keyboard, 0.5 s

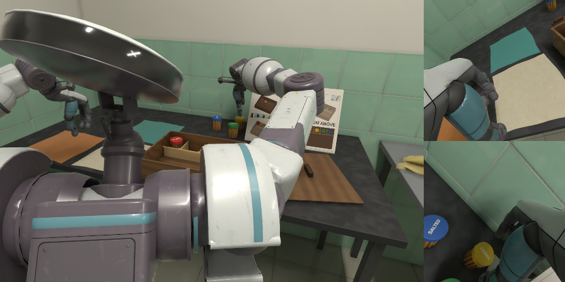R 159 433 1301, 14 99 -2, 11 0 99, 51, tips 21 9 154, 21 107 155, 9 54 93. L -474 377 878, 0 100 0, -11 0 -99, 48, tips 21 -24 153, 30 -92 154, 6 -92 154. Base. Camera 1334, 1 43 90, 100 -3 0

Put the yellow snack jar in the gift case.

R> d2 f3 w3
